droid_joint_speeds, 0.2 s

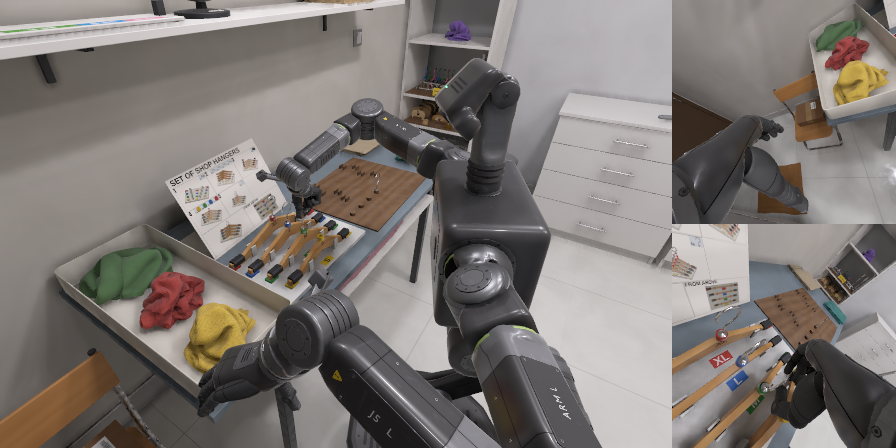R joints 109 41 -113 103 80 -108 152, 462 -290 171, 0 0 -100, -6 -100 0, 9, tips 18 30 106, 18 64 108, 6 44 74, -10 40 66, -21 39 60. L joints 65 101 -42 131 87 -71 36, 356 382 293, 0 0 -100, -100 0 0, 96, tips 15 12 123, 21 -106 124, 4 -106 125, -13 -107 122, -28 -104 102. Torso joints 251. Base. Camera 186 653 806, 15 -81 -57, -98 -18 0

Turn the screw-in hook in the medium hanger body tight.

[0.23, 0.28, -0.20, 0.60, -0.61, 0.44, -0.97, 0.91, 0.000, 0.000, 0.000, 0.000, 0.000, 0.000, 0.000, 0.000, 0.000, 0.000, 0.000, 0.000, 0.000, 0.000, 0.000, 0.02, 0.00, 0.03, 0.00, 0.02, -0.03, 0.00, 0.00, 0.000, 0.000, 0.000, 0.000, 0.000, 0.000, 0.000, 0.000, 0.000, 0.000, 0.000, 0.000, 0.000, 0.000, 0.000, -0.008, 0.000, 0.000, 0.00]
